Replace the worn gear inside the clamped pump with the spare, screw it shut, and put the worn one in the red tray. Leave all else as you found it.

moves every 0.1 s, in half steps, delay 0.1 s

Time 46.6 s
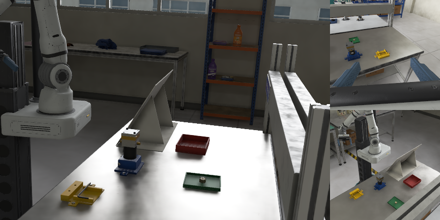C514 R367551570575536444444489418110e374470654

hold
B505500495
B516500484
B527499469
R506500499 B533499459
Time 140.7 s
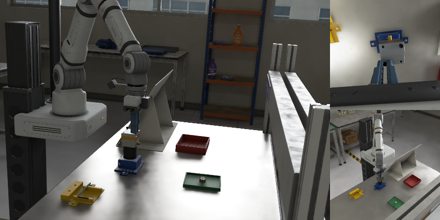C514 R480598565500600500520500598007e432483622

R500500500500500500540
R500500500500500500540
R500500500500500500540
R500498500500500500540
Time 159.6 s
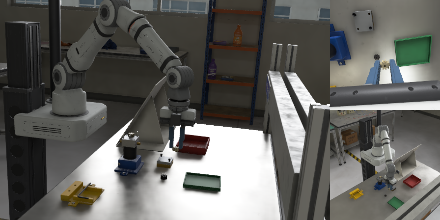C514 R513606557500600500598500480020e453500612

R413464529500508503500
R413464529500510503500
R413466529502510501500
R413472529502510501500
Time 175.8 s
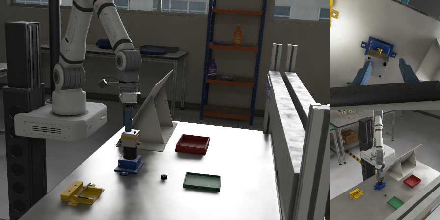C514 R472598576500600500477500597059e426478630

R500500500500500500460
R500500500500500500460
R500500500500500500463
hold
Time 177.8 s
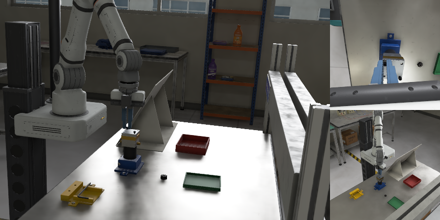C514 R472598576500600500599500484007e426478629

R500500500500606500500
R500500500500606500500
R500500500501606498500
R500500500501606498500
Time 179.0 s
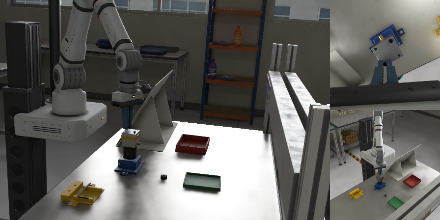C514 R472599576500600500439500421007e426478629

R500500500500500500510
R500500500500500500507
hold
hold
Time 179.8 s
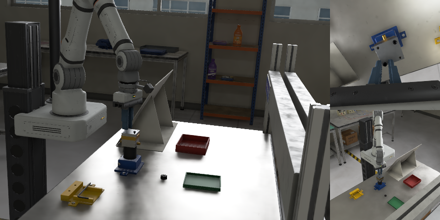C514 R472599576500600500460500408014e427478629

R500500500500398500500
R500500500500396500500
R500500500500396500500
R500500500500398500500
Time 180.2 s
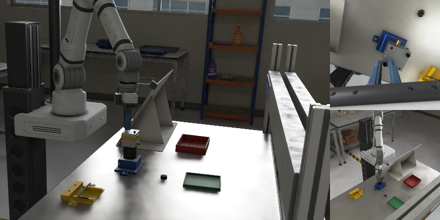C514 R472599576500600500536500407014e427478629

R500500500500398500500
R500498500500396500500
R500498500499396502500
R500500500499396502500
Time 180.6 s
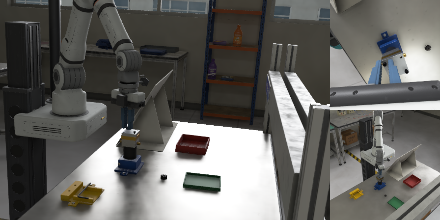C514 R472599576500600500591500459014e427478629

R500500500500396500500
R500500500500398500500
R500500500500398500500
R500500500500396500500
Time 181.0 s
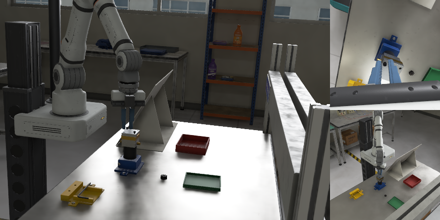C514 R472599576500600500594500535014e427478629

R500500500500396500500
R500498500499398502500
R500498500499398502500
R500500500500396500500
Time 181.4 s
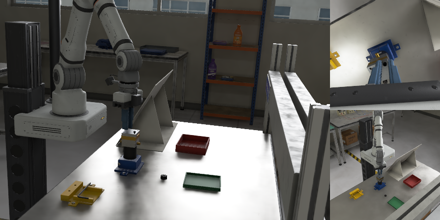C514 R472599576500600500542500591014e427478629

R500500500500396500500
R500500500500398500500
R500500500500398500500
R498500499500396500500
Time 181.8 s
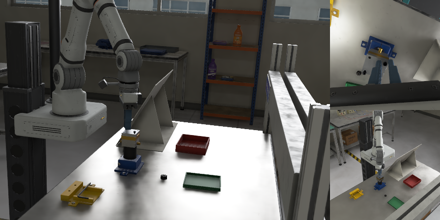C514 R472599576500600500466500594014e427478629

R500500500499396502500
R499500502497396500500
R500500500500396500500
R500498500500398500500
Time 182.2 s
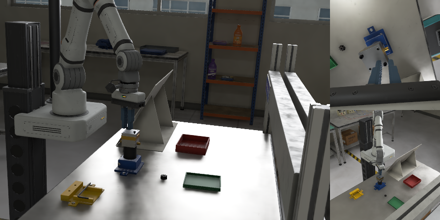C514 R472599576500600500409500542014e427478629

R500500500500398500500
R499500502500396500500
R500500500500406500500
R500500500500444500500
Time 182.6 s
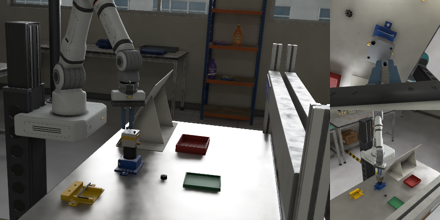C514 R472599576500600500406500467014e427478629

hold
hold
R500498500500500500486
hold
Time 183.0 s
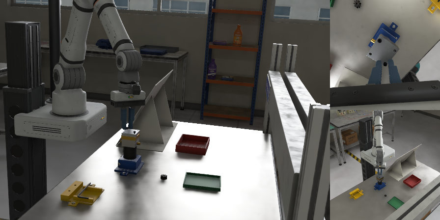C514 R472599576500600500412500453014e427478629

hold
hold
hold
R500500500500528500500
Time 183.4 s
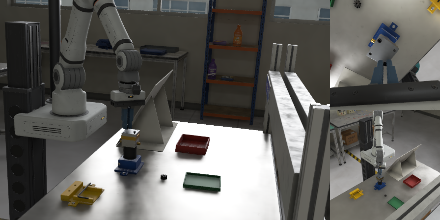C514 R472599576500600500412500452007e426478629

R500500500500570500500
R500500500500596500500
R500500500500602500500
R500500500500602500500
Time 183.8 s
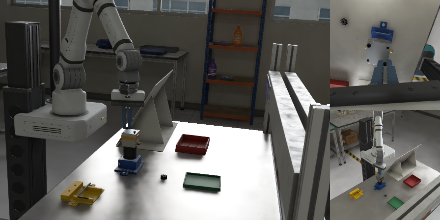C514 R472599576500600500400500504007e427478629

R500500500500604500500
R500500500500604500500
R500500500500602500500
R500500500500602500500
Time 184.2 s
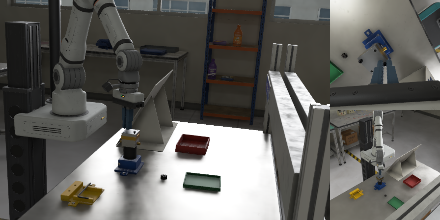C514 R472599576500600500432500573007e427478629

R500500500500604497500
R500500500500604497500
R500500500500604500500
R500500500502602501500
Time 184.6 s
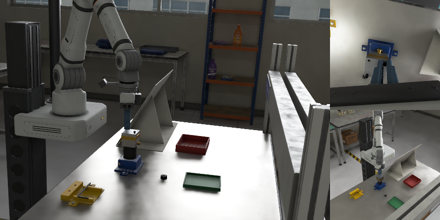C514 R472599576500600500504500600007e426478629

R500500500501602498500
R500500500501604498500
R500500500501604498500
R500500500500604500500
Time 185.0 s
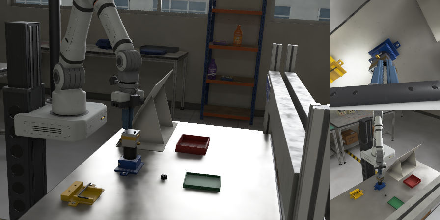C514 R472599576500600500573500569007e426478629

R500500500500604500500
R500500500501602498500
R500500500501602498500
R500500500501604498500
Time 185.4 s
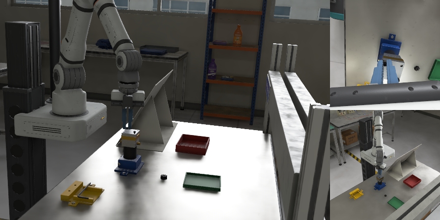C514 R472599576500600500600500498007e427478629

R500500500500604500500
R500500500500602500500
R500500500500602500500
R500500500501604498500
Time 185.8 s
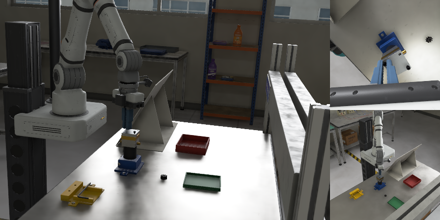C514 R472599576500600500569500428007e427478629

R500500500501604498500
R500500500500604500500
R500500500500602500500
R500500500500602500500
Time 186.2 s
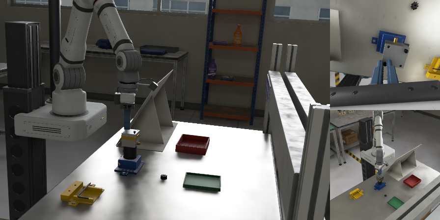C514 R472599576500600500498500400007e427478629

R500500500500604500500
R500500500500576500500
R500500500500534500500
hold
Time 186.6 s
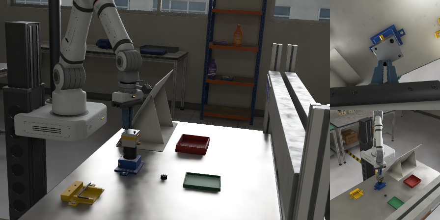C514 R472599576500600500440500420007e427478629

hold
R500500500500500500510
R500500500500500500507
hold
hold
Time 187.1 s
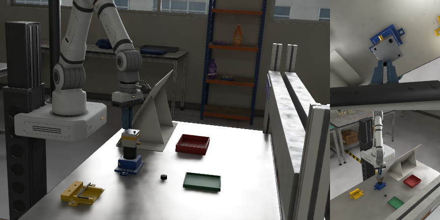C514 R472599576500600500439500421011e427478629

R500500500500490500500
R500500500500452500500
R500500500500416500500
R500500500500400500500
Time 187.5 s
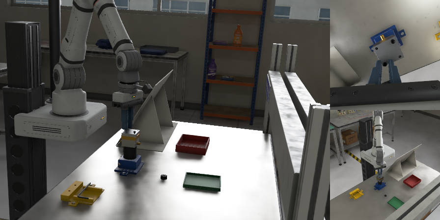C514 R472599576500600500452500412014e427478629

R500500500500396500500
R500498500500396500500
R500498500500396500500
R500500500500398500500
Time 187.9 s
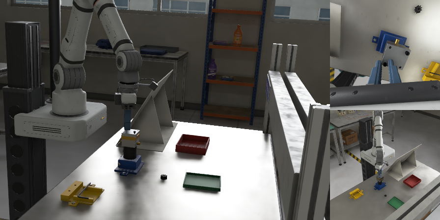C514 R472599576500600500526500404014e427478629

R500500500500398500500
R500500500500396500500
R500500500500396500500
R500500500500398500500
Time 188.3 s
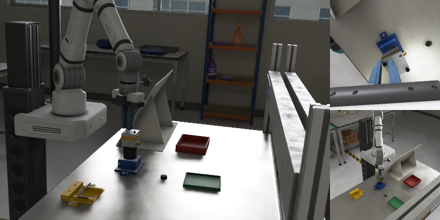C514 R472599576500600500587500450014e427478629

R500500500499398502500
R500500500497396500500
R500500500500396500500
R498498499500396500500
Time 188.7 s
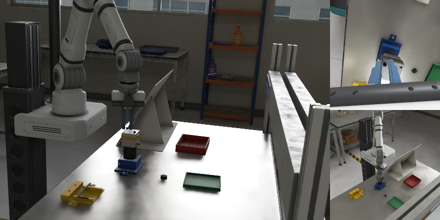C514 R472599576500600500597500526014e427478629

R500500500500396500500
R500500500499398502500
R500500500499398502500
R500500500500396500500
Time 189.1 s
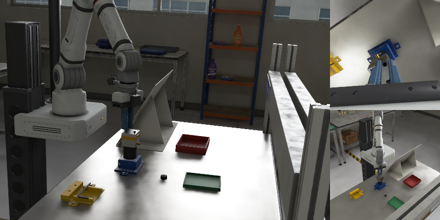C514 R472599576500600500551500586014e427478629

R500498500500396500500
R500498500500398500500
R500500500499398502500
R500500500499396502500
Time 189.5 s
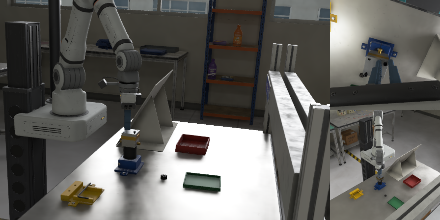C514 R472599576500600500475500597014e426478629

R500500500500396500500
R500500500500398500500
R500500500500398500500
R500500500500396500500
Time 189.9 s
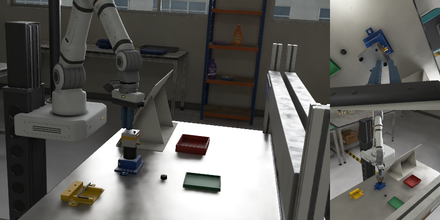C514 R472599576500600500414500551014e427478629

R500500500500396500500
R500500500498396499500
R500500500498406499500
R499498502499446502500
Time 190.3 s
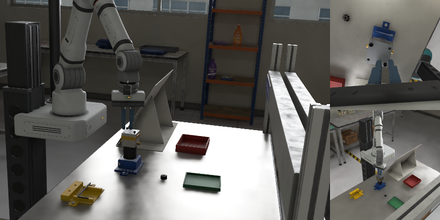C514 R472599576500600500403500476014e427478629

R500498500500482500500
R500500500
hold
R500500500500500500486
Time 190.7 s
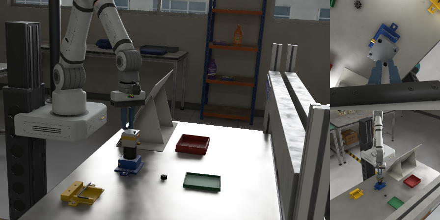C514 R472599576500600500412500452014e426478629

hold
hold
hold
R500500500500510500500
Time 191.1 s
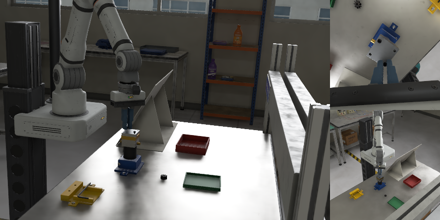C514 R472599576500600500412500452007e426478629

R500500500500548500500
R500500500500586500500
R500500500500600500500
R500500500500602500500
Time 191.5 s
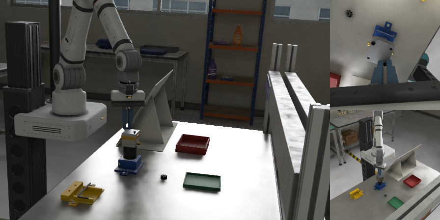C514 R472599576500600500401500485007e426478629

R500500500500604500500
R500500500501604498500
R500500500501604498500
R500500500501604498500
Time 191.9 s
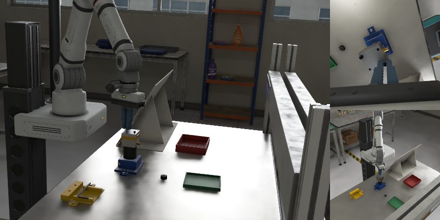C514 R472599576500600500419500559007e426478629

R500500500500602500500
R500500500500602500500
R500500500501604498500
R500500500501604498500
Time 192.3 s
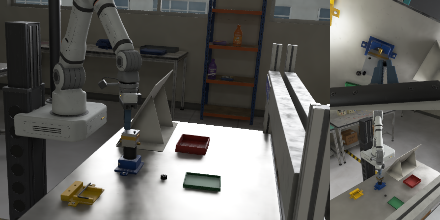C514 R472599576500600500484500599007e427478629

R500500500500602500500
R500500500500602500500
R500500500501604498500
R500500500501604498500
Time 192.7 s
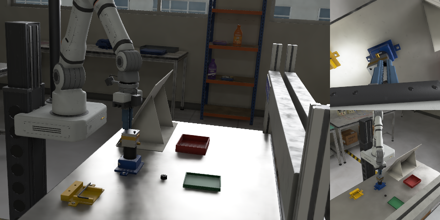C514 R472599576500600500558500582007e427478629

R501500498501604498500
R501500498500602500500
R500500500500602500500
R500500500501604498500
